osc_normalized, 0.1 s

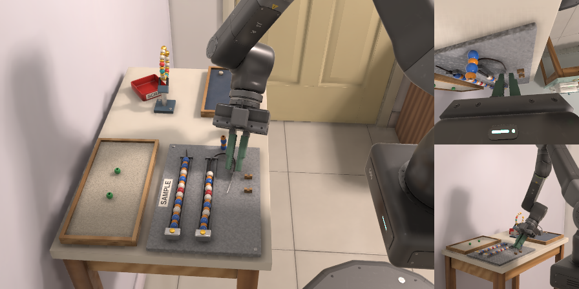R 456 -64 23, 13 69 -71, -98 19 0, 10. Base. Camera 443 575 637, 6 -75 -66, -100 -7 0

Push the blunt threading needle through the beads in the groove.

[-0.002, 0.002, -0.022, 0.000, 0.000, 0.000, 0.82, 0.000, 0.000, 0.000]
